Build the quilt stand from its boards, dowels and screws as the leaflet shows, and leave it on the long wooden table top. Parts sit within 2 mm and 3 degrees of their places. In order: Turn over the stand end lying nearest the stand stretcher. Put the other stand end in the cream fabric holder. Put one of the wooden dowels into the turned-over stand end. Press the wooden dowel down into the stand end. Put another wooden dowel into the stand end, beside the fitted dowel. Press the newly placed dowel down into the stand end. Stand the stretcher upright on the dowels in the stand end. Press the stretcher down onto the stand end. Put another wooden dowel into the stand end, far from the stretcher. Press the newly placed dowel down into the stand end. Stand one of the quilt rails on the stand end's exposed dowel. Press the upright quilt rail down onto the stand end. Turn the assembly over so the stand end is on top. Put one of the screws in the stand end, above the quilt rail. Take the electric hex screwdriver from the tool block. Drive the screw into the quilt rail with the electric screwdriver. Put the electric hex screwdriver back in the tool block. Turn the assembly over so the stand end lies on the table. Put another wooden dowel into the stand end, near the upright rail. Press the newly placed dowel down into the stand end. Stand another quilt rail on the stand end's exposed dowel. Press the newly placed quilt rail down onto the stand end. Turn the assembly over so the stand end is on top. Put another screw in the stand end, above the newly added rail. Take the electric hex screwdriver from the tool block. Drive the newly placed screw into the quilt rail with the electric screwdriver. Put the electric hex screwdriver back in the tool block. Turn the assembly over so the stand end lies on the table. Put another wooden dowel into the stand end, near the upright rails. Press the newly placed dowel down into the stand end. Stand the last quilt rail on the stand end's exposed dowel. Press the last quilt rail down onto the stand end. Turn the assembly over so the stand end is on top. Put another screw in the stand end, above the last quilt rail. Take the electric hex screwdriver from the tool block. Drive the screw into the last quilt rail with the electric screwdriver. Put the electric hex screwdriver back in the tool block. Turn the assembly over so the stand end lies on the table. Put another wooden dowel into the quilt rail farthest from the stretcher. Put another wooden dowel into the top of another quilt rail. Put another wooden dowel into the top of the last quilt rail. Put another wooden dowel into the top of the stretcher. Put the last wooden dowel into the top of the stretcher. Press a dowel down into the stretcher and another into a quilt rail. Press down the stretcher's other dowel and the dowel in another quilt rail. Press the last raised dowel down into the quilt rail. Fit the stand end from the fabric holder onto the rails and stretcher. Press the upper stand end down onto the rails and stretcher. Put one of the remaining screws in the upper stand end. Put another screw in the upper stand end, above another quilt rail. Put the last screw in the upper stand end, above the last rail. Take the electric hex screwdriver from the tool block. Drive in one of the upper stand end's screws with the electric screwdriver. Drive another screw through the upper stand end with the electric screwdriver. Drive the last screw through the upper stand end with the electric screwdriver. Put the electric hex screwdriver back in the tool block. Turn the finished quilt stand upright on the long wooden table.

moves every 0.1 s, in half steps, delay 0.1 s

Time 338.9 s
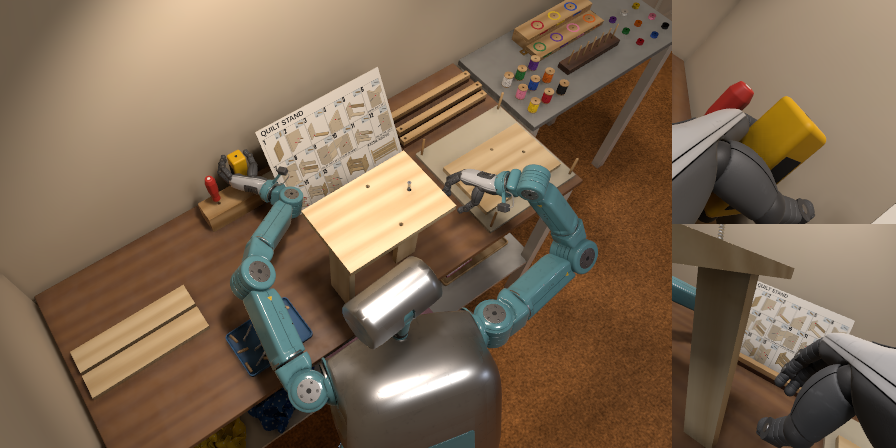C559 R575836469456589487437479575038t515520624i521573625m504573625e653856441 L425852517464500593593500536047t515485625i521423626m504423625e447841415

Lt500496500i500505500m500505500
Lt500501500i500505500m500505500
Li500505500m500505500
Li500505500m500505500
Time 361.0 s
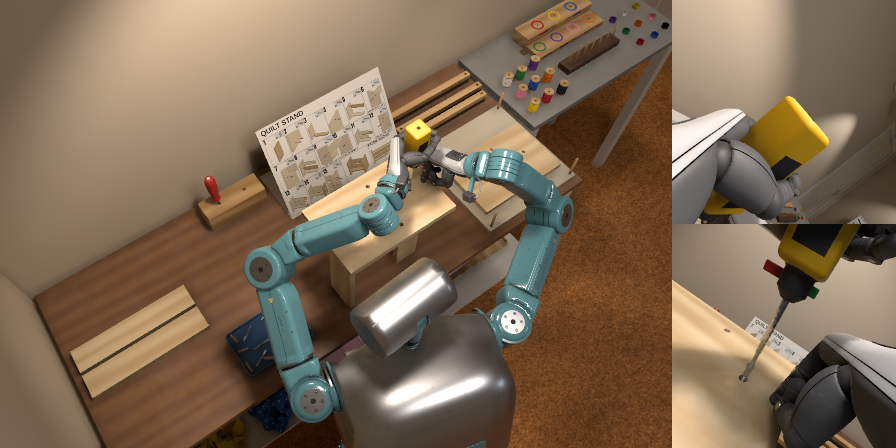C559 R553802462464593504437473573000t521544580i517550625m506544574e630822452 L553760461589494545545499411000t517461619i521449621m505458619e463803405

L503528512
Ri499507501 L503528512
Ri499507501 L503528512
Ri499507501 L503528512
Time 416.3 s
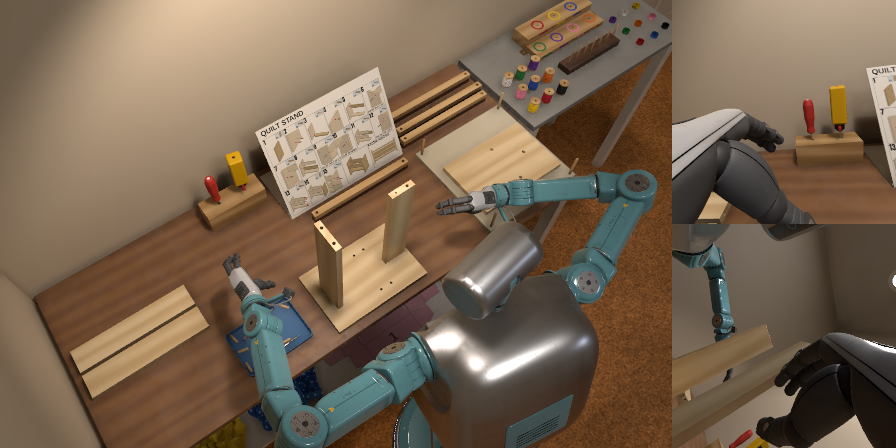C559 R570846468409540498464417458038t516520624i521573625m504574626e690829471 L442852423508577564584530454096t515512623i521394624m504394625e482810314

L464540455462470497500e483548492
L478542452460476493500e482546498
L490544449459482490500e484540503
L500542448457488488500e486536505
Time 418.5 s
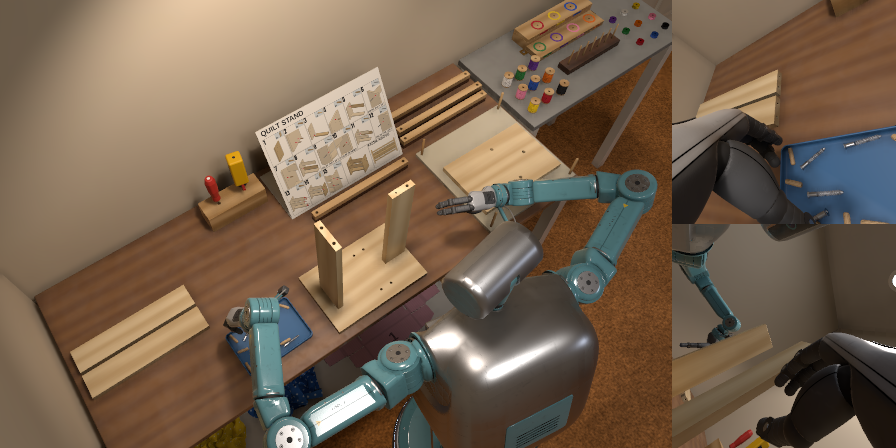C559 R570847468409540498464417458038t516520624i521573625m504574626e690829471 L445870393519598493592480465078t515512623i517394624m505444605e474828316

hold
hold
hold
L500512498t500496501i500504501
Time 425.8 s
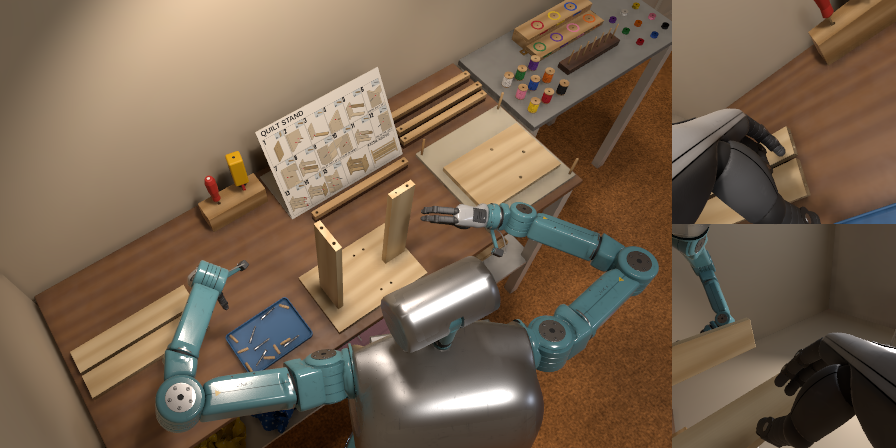C559 R556826449413541527452417472038t516520624i521573625m504574626e669826406 L418856412516598486574479436049t515497625i515410626m506456574e418799331

B497519484
hold
hold
hold
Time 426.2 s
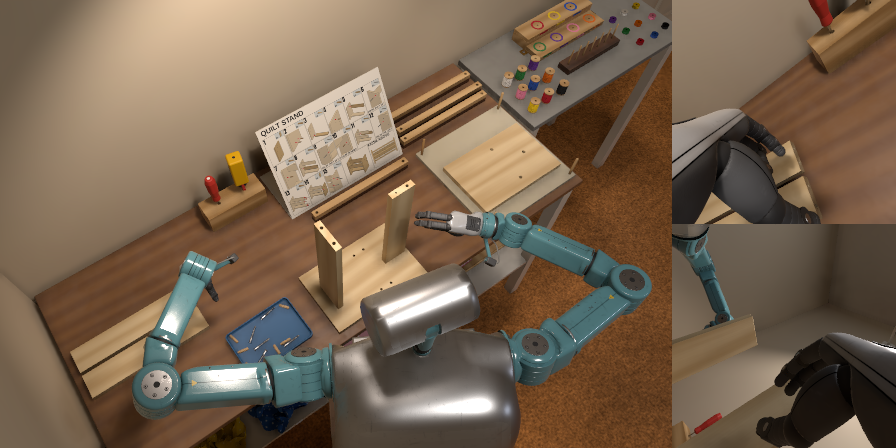C559 R554826447414540531451417474038t516520624i521573625m504574626e666826402 L415856416515598486572479433049t515497625i515410626m506456574e413798334

hold
hold
hold
hold
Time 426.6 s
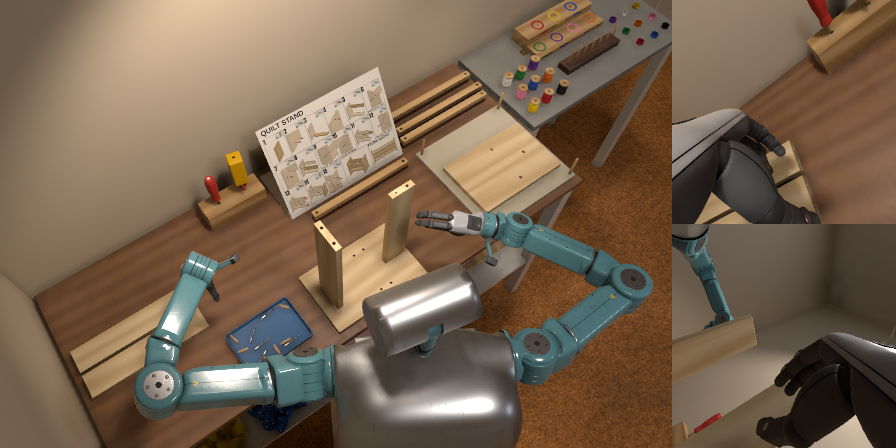C559 R554826447414541531451417474038t516520624i521573625m504574626e666826402 L415856416515598486572479433049t515497625i515410626m506456574e413798333

L503496494504508496500t500499499i500502496
L507490489511520493500t500495494i500508487
L511484483517532491500t501490487i501511483
L516480479519540488500t500489484i501510487
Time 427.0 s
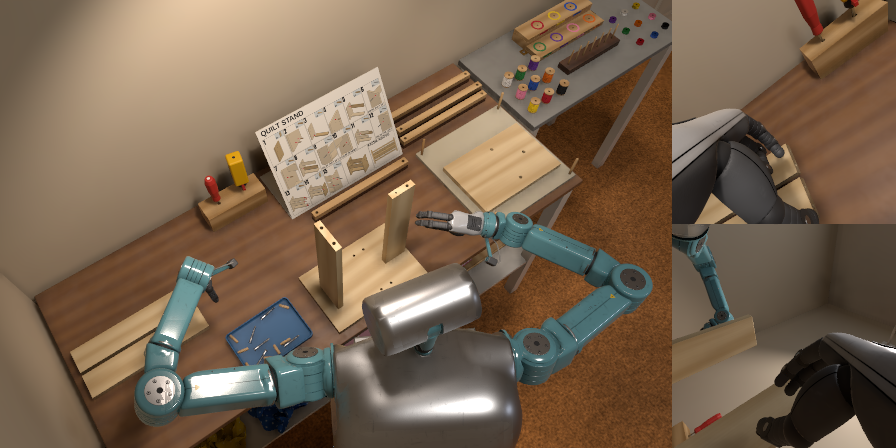C559 R554826447414540531451417474038t516520624i521573625m504574626e666826402 L416855414518598490561481423038t516491619i515420614m506456574e416795327

L516478477523544486500t500491488i501510494
L516476475525548484500t501489493i501510498
L516476473525550484500t501491497i501511499
L516476473525550484500t502489499i501505500
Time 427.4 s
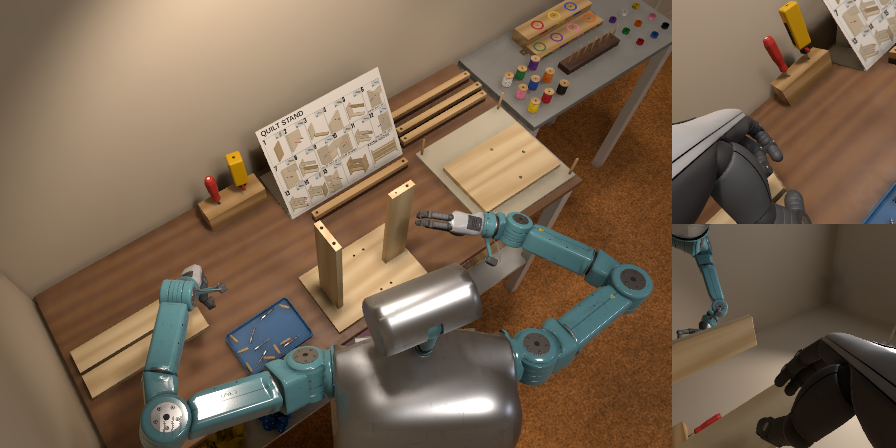C559 R554826447414540531452417474038t516520624i521573625m504574626e666826402 L420849409526596500531492405019t517478607i517432608m506456574e421797314

L518476475525552484500i501505500
L518476475525552484500i500504500
L518478475525552484500t499499500i500502499
L518480475525552486500t500496497i502510496m500500498
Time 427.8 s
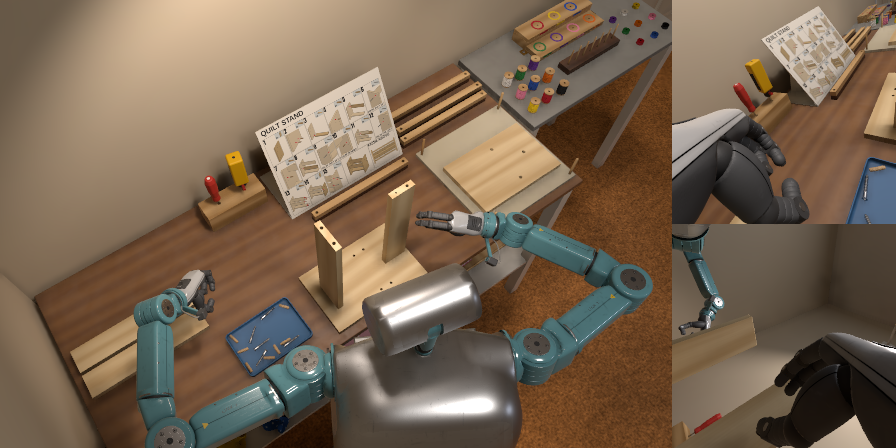C559 R554826447414541531451417474038t516520624i521573625m504574626e666826402 L424844404538592506495509401009t518470607i518437607m506457574e421808309

L516492479523554490500t499500500i500501500m500500501
L513506483518554496500t500498499i500503500m500500501
L513522489514556501500t500500501i499496502
L511532491512558505500
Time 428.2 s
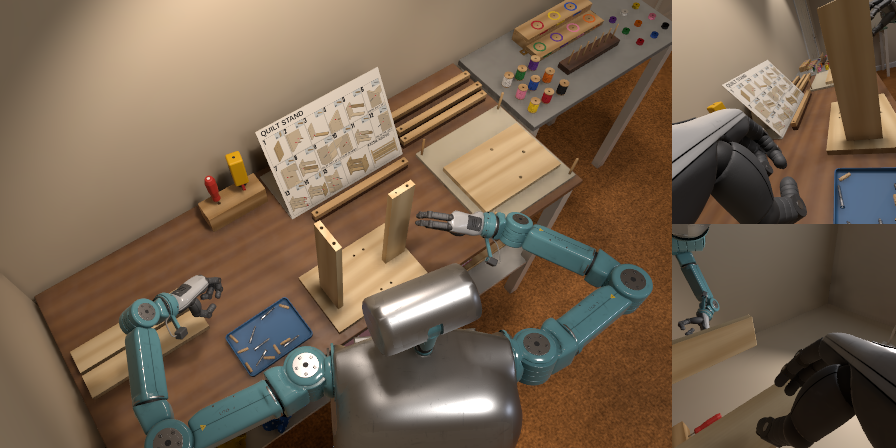C559 R554826447414541531451417474038t516520624i521573625m504574626e666826402 L427845400544590503458524412005t517468606i518440607m506457574e418815313

L511536491511558507500
L511536491511556507500
L511536489513556507500
L511536489513558507500
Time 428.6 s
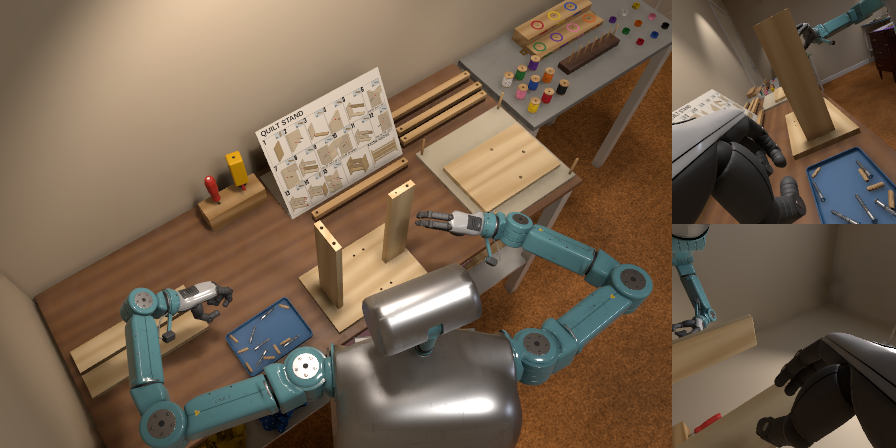C559 R554826447414541531451417474038t516520624i521573625m504574626e666826402 L429852398539592494426528439006t517468606i518438608m506457574e414817322

L511536489511558509500
L511536491511558509500
L511536491511556507500
L513536489513556507500
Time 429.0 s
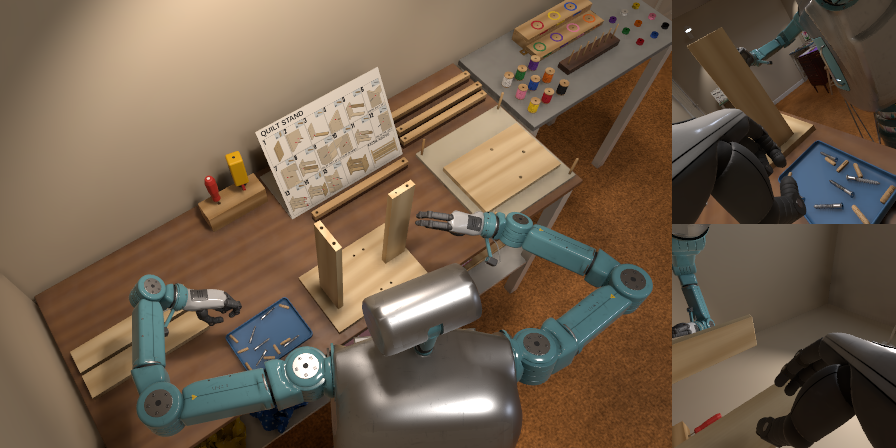C559 R554826447414541531451417474038t516520624i521573625m504574626e666826402 L432861395529595488405527482006t517468606i518438608m506457574e411817332

L513536487513556507500
L513536489511558507500
L511536489511558507500
L511536489513558507500
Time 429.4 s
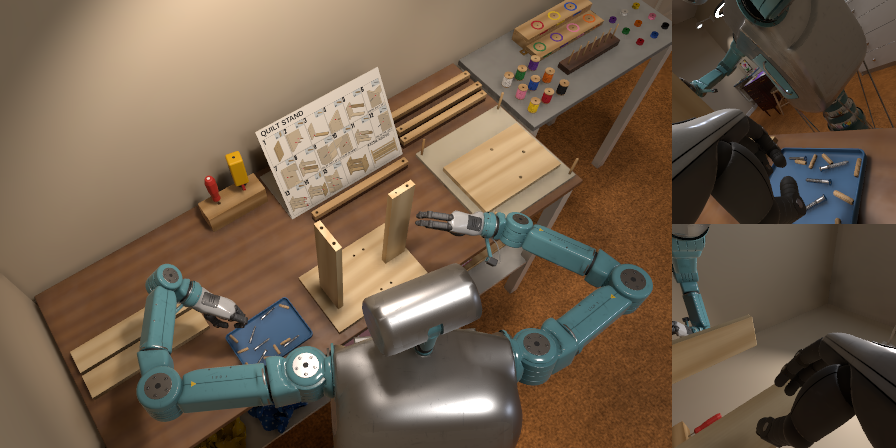C559 R554826447414541531451417474038t516520624i521573625m504574626e666826402 L434868393520597487405522520006t517468606i518438608m506457574e409818339

L511534487513556507500
L513534487511556509500
L513536487511556509500
L511536487513556507500
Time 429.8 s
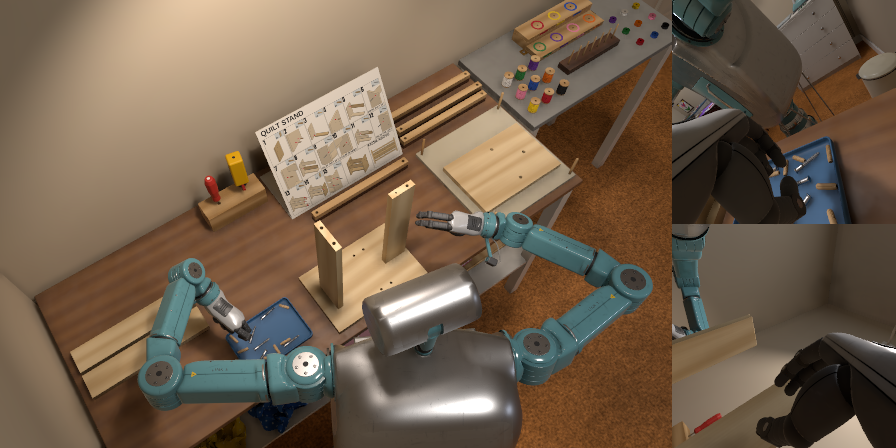C559 R554826447414541531451417474038t516520624i521573625m504574626e666826402 L436876391509599490420514558006t517468606i518438608m506457574e409819345

L511536487513556507500
L511534487511556507500
L511530489510548505500
L507524493510540505500
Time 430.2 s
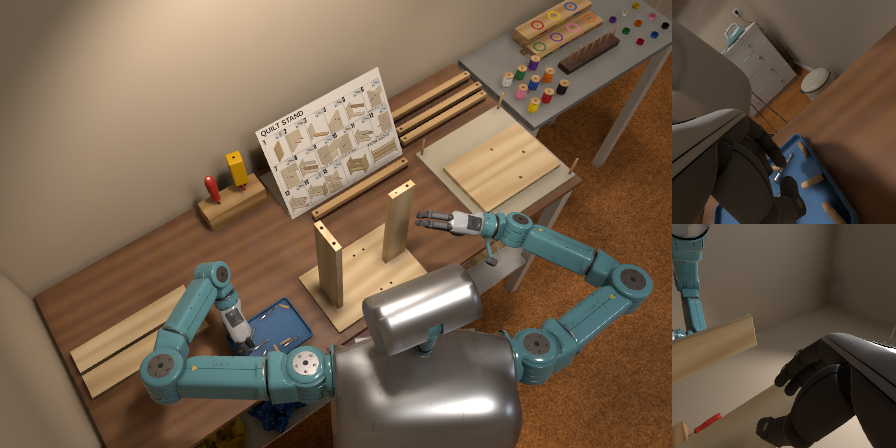C559 R554826447414541531451417474038t516520624i521573625m504574626e666826402 L438883388502600496448504585006t517468606i518438608m506457574e409820348

L504518494508528503500
L504510496504518502500
L502506498502508502500
hold
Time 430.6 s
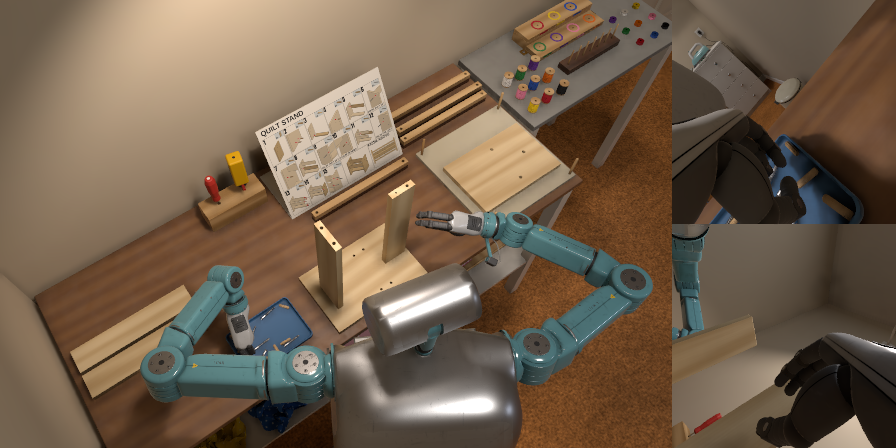C559 R554826447414541531451417474038t516520624i521573625m504574626e666826402 L439886387500600500462500592006t517468606i518438608m506457574e409820349

hold
hold
L500514500500498500500
L500528500500496500500
L500534500500496500500
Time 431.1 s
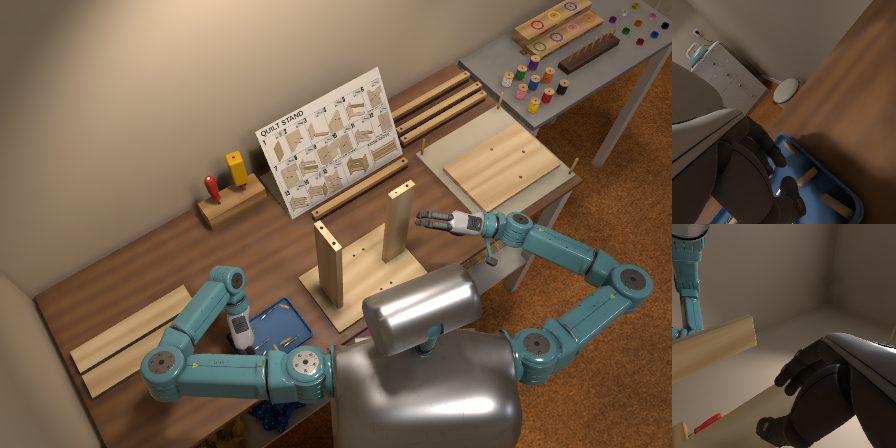C559 R554826447414540531451417474038t516520624i521573625m504574626e666826402 L438888387500600500461500592006t517468606i518438608m506457574e409820349

L500530500500496500500
L500522500
L500514500
hold
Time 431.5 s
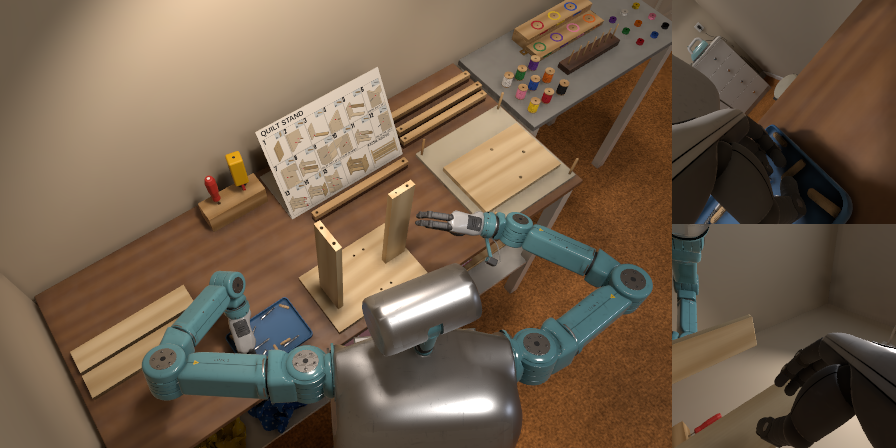C559 R554826447414541531451417474038t516520624i521573625m504574626e666826402 L438893387500600500459500591006t517468606i518438608m506457574e409821350

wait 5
L500502500
hold
Li499499501
hold
hold
Lt500495501i500504501
Lt500495500
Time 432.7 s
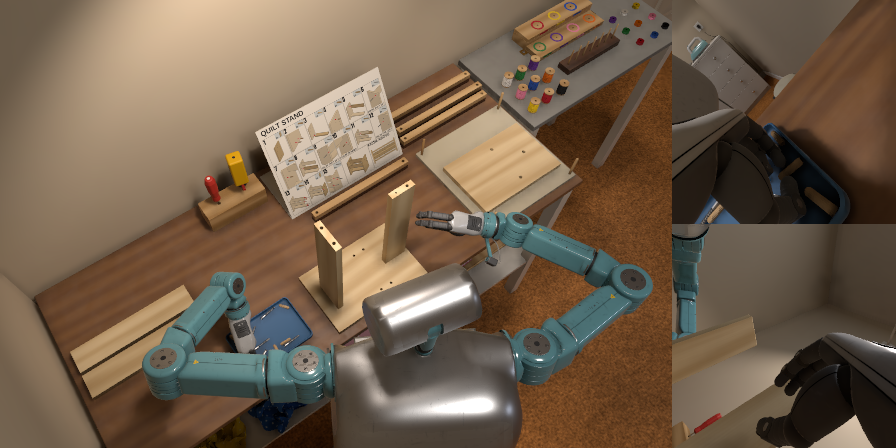C559 R554826447414540531451417474038t516520624i521573625m504574626e666826402 L439894387500600500459500591005t518467606i518439608m506457574e409821351

Lt500496500i501505500
Lt500498500i501505500
Li501505500
Lt500501500i500502500
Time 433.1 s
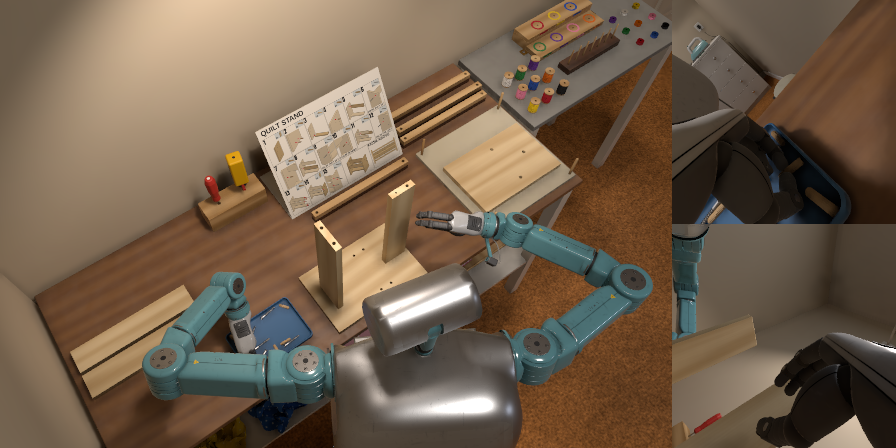C559 R554826447414540531451417474038t516520624i521573625m504574626e666826402 L439894387500600500459500591000t517464607i519444608m506457574e409821351

Lt501501498m500500499
L498502500t501499498i500501499m500500497
hold
Lt500497499i500503499m500500497
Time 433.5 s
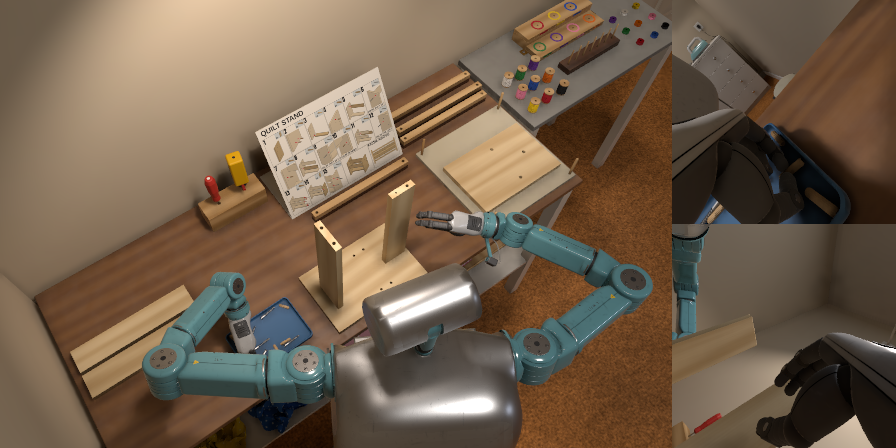C559 R554826447414540531451417474038t516520624i521573625m504574626e666826402 L438894387500600500459500591000t518464605i519445607m506456572e409821350

Lm500500497
Lm500500497
Lt500497499m500500497
Lm500500497
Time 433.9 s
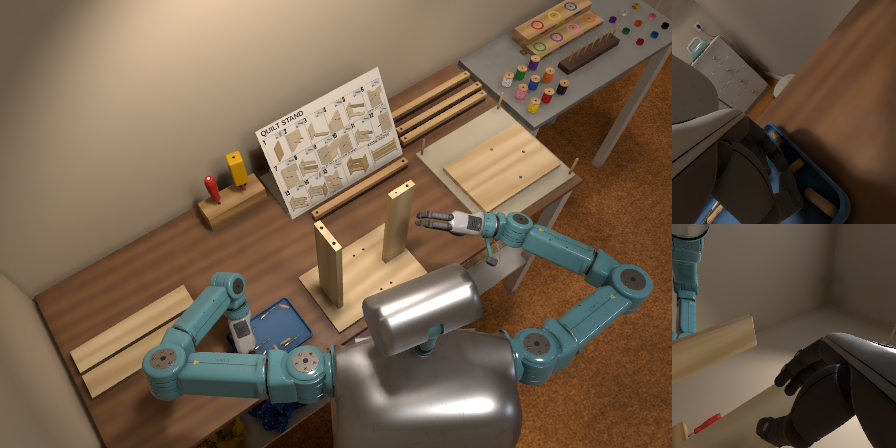C559 R554826447414540531451417474038t516520624i521573625m504574626e666826402 L438894387500600500459500591000t518464605i519446607m506456568e409821350

Lm500500497
L500498500t500495498i501505497m500499498
L500496500t500494498i501506497
L500490500
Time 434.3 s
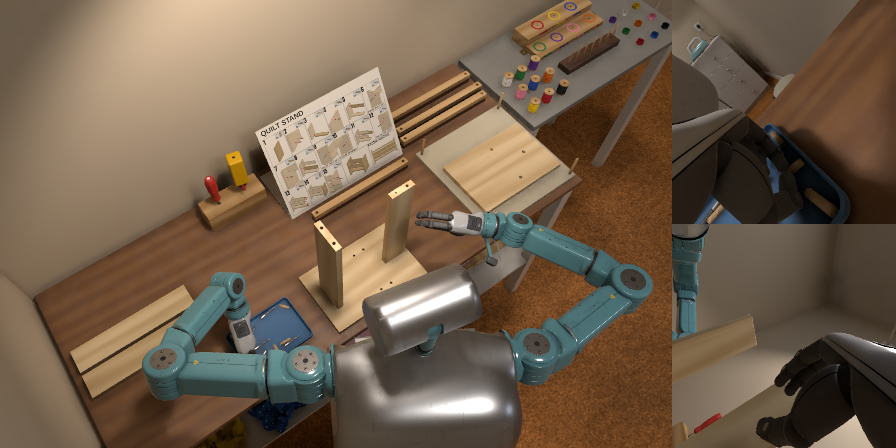C559 R554826447414541531451417474038t516520624i521573625m504574626e666826402 L438893387500600500459500591000t518463606i519446608m507456565e409821350

L500484500t500493497i501507496
L500480500t501493497i502508496
L500478502t501492497i502509495
L500476500
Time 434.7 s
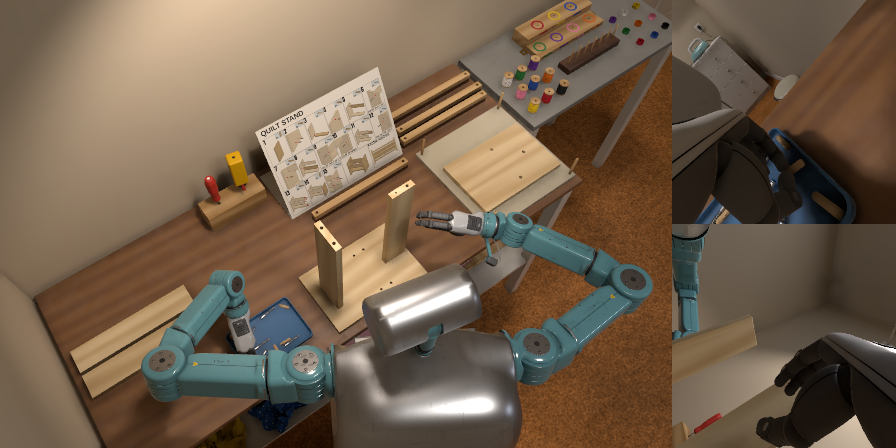C559 R554826447414540531451417474038t516520624i521573625m504574626e666826402 L438889387500600500459500591000t518463606i520446608m507455565e409820349

L500476500t501491496i501510494m500500499
L500480500
Lt501490495i502511493m500500498
hold
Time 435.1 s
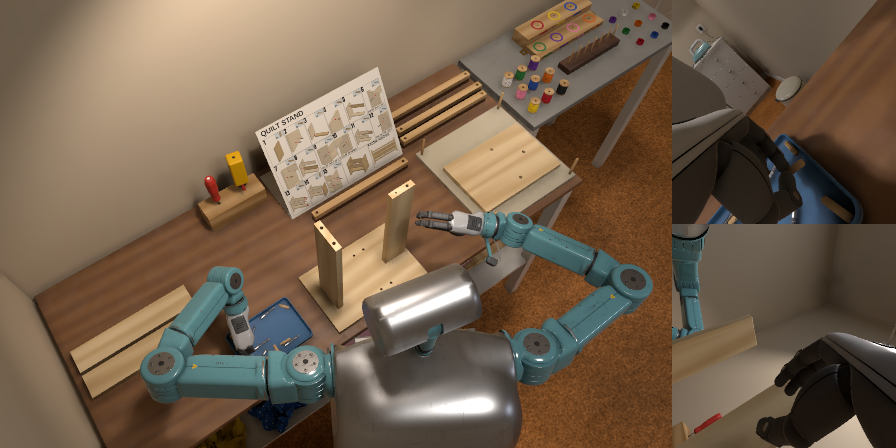C559 R554826447414540531451417474038t516520624i521573625m504574626e666826402 L438885387500600500459500591000t518462606i519446608m507455564e409820348

hold
hold
hold
L502500500
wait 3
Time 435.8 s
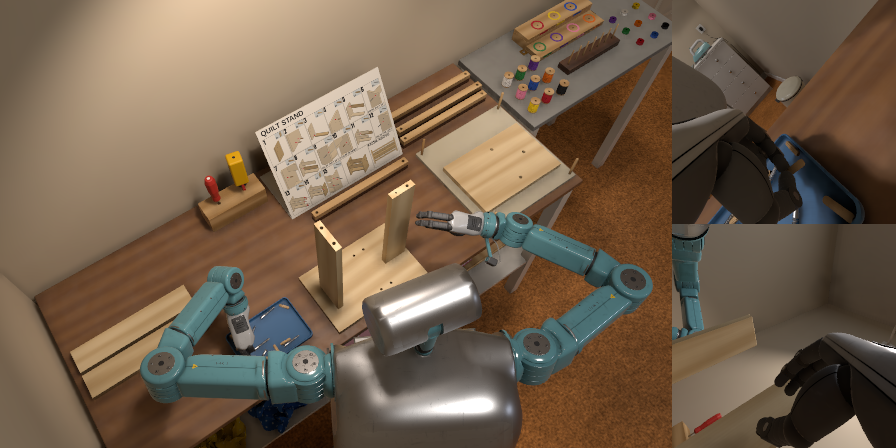C559 R554826447414540531451417474038t516520624i521573625m504574626e666826402 L439885387500600500459500591000t518462606i519446608m507455563e409820348

R505494492492500495500 L505494510498490498500i503512492m500499499
R507488485483498490500 L510486519494478496500
R512480475471498483500 L514476529492464495500
R515474467464496479500 L517472538490454495500
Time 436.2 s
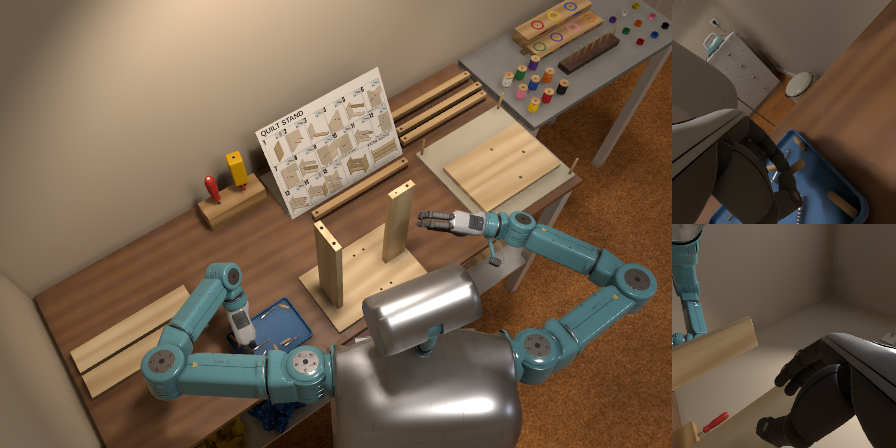C559 R555824443417549525446417483038t516520624i521573625m504574626e668820400 L441883391502600497446504584000t518463606i519446608m507454563e409820350

R519470464460496476500 L520468544489448493500
R519474465458496474500 L522464546489446493500
R515498491462496477500 L522462546489444493500
R508524523467496481500 L524464548489442493500
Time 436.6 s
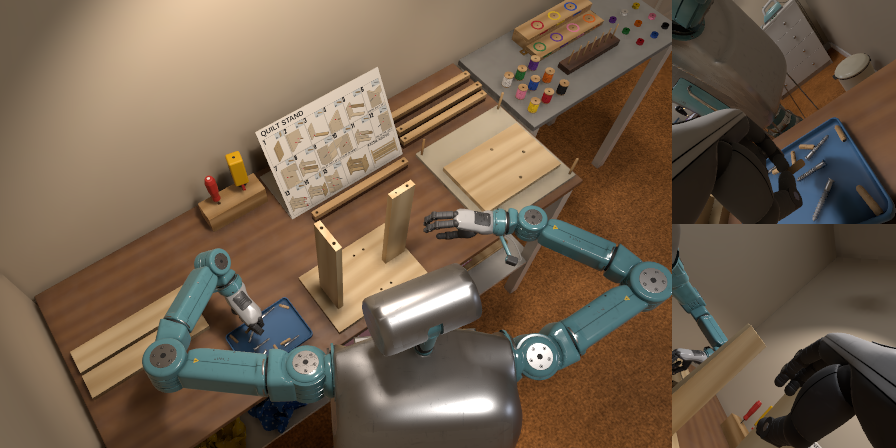C559 R560821437426567506433426503038t516520624i521573625m504574626e670807396 L445875400509599491419513557000t518463606i519446608m507454562e409820354

R503552554473498486500 L522464548487442491500
R500566570479498488500 L522464548487444491500
R498574576483498490500 L522464546489444493500
R497574578483498490500 L522464544489442493500
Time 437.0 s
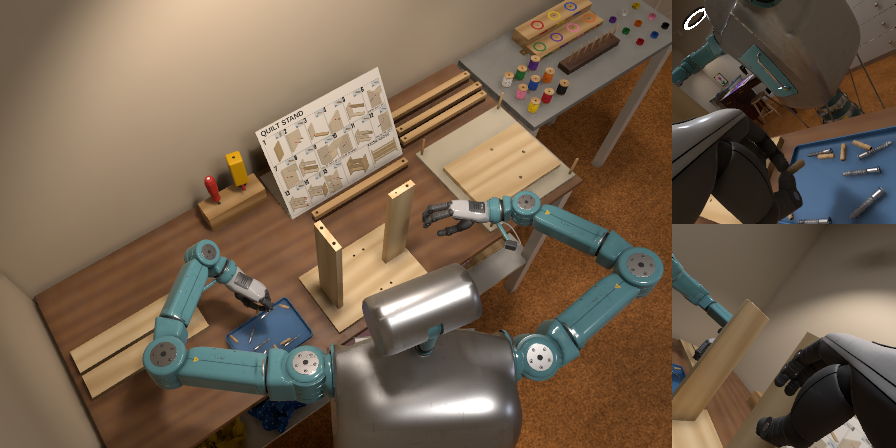C559 R560836452433574491426435515038t516520624i521573625m504574626e663807406 L451867411521597487403522512000t518463606i519446608m507454562e409820355

R499574578483498489500 L522464546489442491500
R499574578483498489500 L522464546489442491500
R499574578483500489500 L522464544489442493500
R499576578483500489500 L522464544489442493500
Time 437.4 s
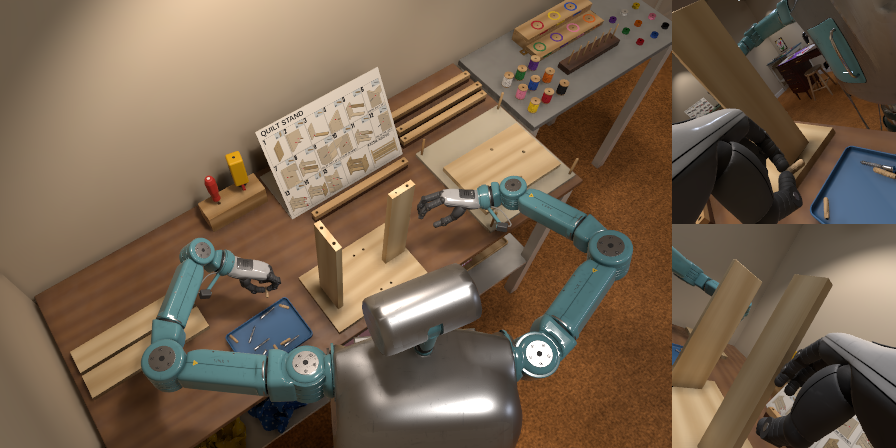C559 R560850466439577482421442521038t516520624i521573625m504574626e651811418 L456860419530595489407526475000t518463606i519446608m507454562e409819352

R499574578483500489500 L522464544489444491500
R499574578483500490500 L524464544487444491500
R500564568485500491500 L524464544487442493500
R501552556489500491500 L522462544489442493500
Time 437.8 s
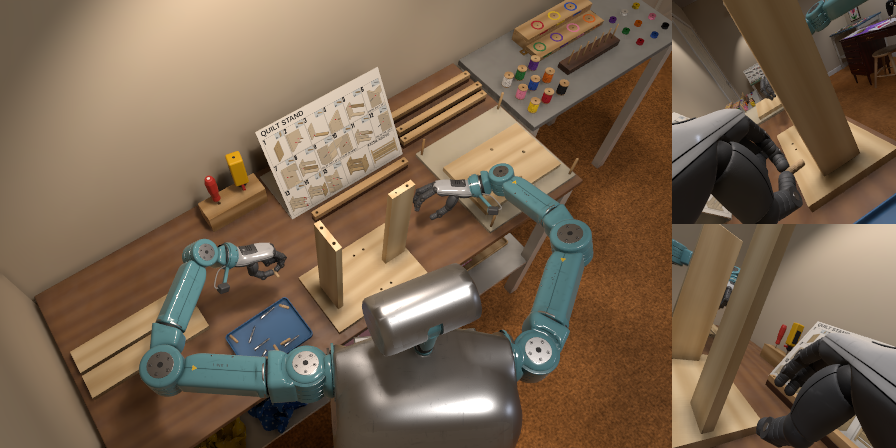C559 R560865481444578471417451526038t516520624i521573625m504574626e633820429 L461852429538592494427526437000t518463606i519446608m507454562e409818349

R501536540493500493500 L522462544489442491500
R500524526496502496500 L524464544489442491500
R501512514498502498500 L526466542489446493500
L527468540494452496500
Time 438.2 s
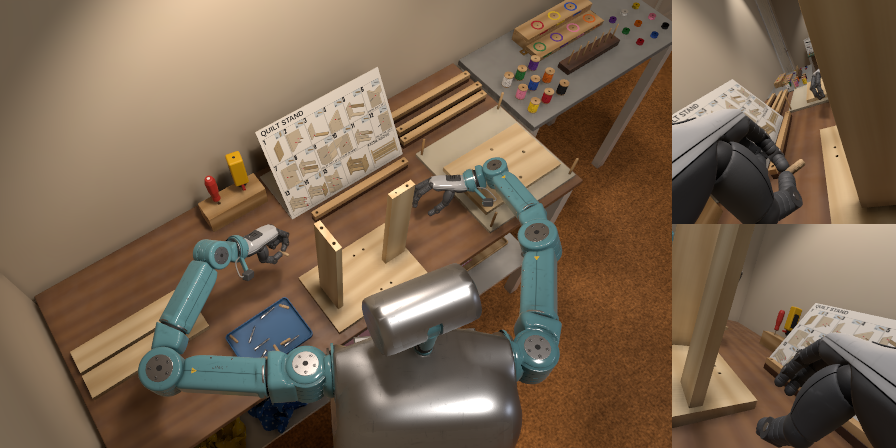C559 R560870486447578468416455528038t516520624i521573625m504574626e621826432 L466844439544590503459523412000t518463606i519446608m507454562e409817350

L529484535510480501500
L534502527528508506500
L536518523537528513500
L536522521543534516500
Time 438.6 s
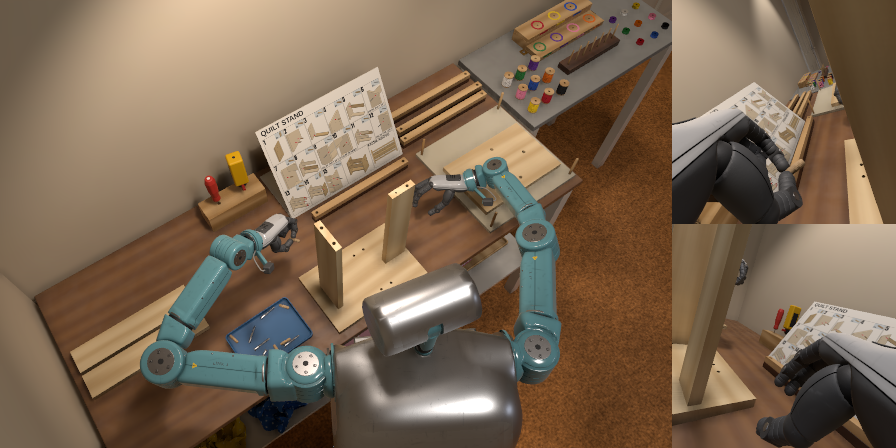C559 R560870486447578468416455529038t516520624i521573625m504574626e621826432 L473844445540590517459535416000t518463606i519446608m507454562e409818354

L536522521543538518500e500504524
L534522521543538518500i503512491
L534520521543536518500
L535526519543536518500
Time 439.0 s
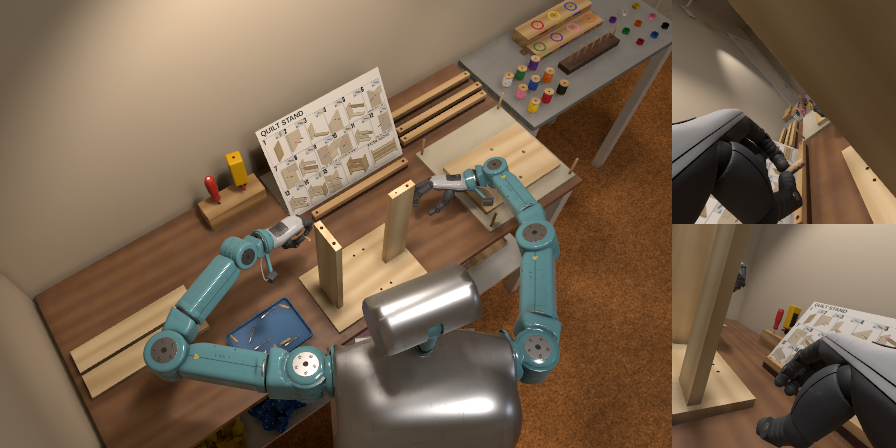C559 R560870486447578468416455529038t516520624i521573625m504574626e621826432 L480848450536587535434550444000t518463606i519446608m507454562e410820360

L534524521543538518500
L534524523543538518500
L534522523543538518500
L534522521545538518500
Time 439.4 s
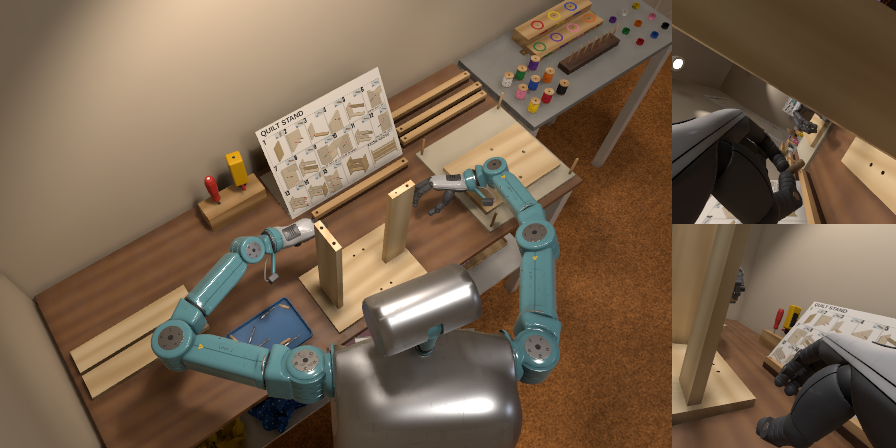C559 R560870486447578468416455529038t516520624i521573625m504574626e621826432 L487853456537578550417553480000t518463606i519446608m507454562e412825368

L534524521545538518500
L532524521545536518500e519534540
L532524523543536518500e522530544
L532524523542536520500t501491496
